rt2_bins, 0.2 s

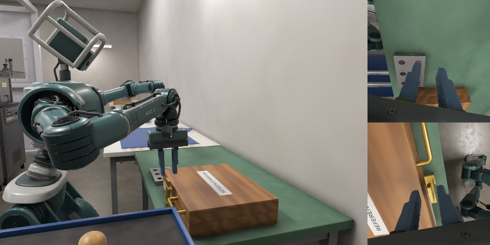R 382 -293 135, 4 0 -100, -99 -12 -4, 26. L 406 147 173, 14 -24 -96, 99 -2 15, 24. Base. Camera 307 -991 387, 17 97 -15, 99 -17 1

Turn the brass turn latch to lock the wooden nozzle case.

0 128 138 128 127 133 128 196 128 128 128 128 128 128 199 128 128 128
